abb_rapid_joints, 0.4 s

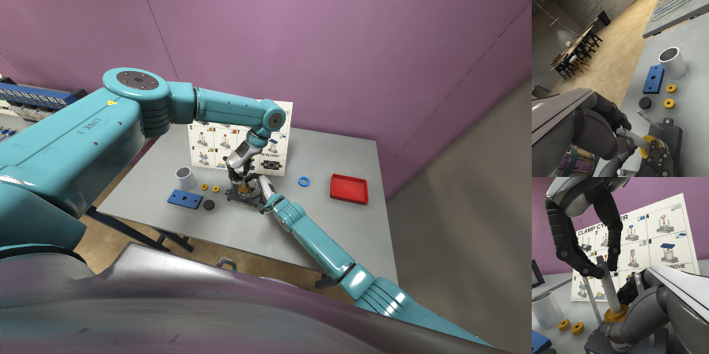R joints 21 -1 -55 71 12 -9 64, 424 183 78, 1 87 -50, 98 9 19, 34, tips 15 21 124, 21 67 125, 4 74 126. L joints 88 18 -110 73 103 -104 -163, 426 185 154, 0 0 -100, 78 -62 0, 7, tips 15 -35 124, 24 -58 125, 6 -56 125. Torso joints 438. Base. Head 14 54. Camera 102 18 634, 57 14 -81, 25 -97 0
T_ROB_R: MoveAbsJ [21.0,-0.9,-54.8,70.7,12.4,-9.1,64.2], vmax, fine, tool0;
T_ROB_R: g_MoveTo 34.0;
T_ROB_R: Set_thumb [15.3,21.4,124.4];
T_ROB_R: Set_index [21.3,66.7,124.5];
T_ROB_R: Set_middle [3.7,74.1,126.0];
T_ROB_L: MoveAbsJ [87.6,17.6,-110.1,72.9,102.6,-103.6,-163.3], vmax, fine, tool0;
T_ROB_L: g_MoveTo 7.0;
T_ROB_L: Set_thumb [15.3,-34.8,123.9];
T_ROB_L: Set_index [24.0,-57.5,124.8];
T_ROB_L: Set_middle [6.3,-56.1,125.2];
Set_torso [437.7];
Set_base [0.0,0.0,0.0];
Set_head [14.3,54.3];

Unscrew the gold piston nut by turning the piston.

T_ROB_R: MoveAbsJ [21.1,-0.9,-54.9,70.7,12.4,-9.1,64.2], vmax, fine, tool0;
T_ROB_R: g_MoveTo 18.1;
T_ROB_R: Set_thumb [14.4,31.8,122.3];
T_ROB_R: Set_index [21.3,63.2,123.5];
T_ROB_R: Set_middle [4.7,67.1,124.0];
T_ROB_L: MoveAbsJ [87.8,17.7,-110.0,73.2,102.7,-103.7,-163.0], vmax, fine, tool0;
T_ROB_L: g_MoveTo 6.3;
T_ROB_L: Set_thumb [15.8,-34.3,123.9];
T_ROB_L: Set_index [23.5,-58.1,124.8];
T_ROB_L: Set_middle [6.3,-56.2,125.2];
